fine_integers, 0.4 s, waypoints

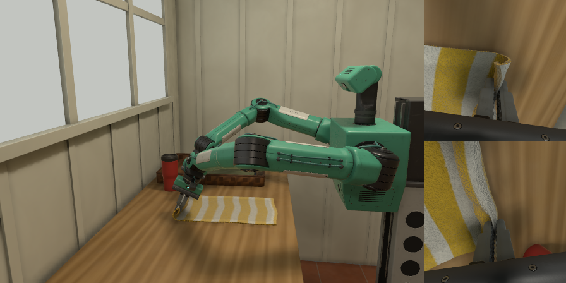R 762 -68 69, 41 3 -91, 91 6 41, 5. L 754 93 40, 40 2 -91, 91 6 41, 5. Base. Camera 400 1331 585, 17 -96 -21, -99 -17 -1
76216,-6818,6899,19239,20625,4494,459,75418,9277,3995,19255,20613,4302,528,0,0,0

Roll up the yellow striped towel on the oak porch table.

75290,-6926,6438,18389,19407,5912,0,75085,9298,3927,18451,19514,5688,25,-2,2,-1
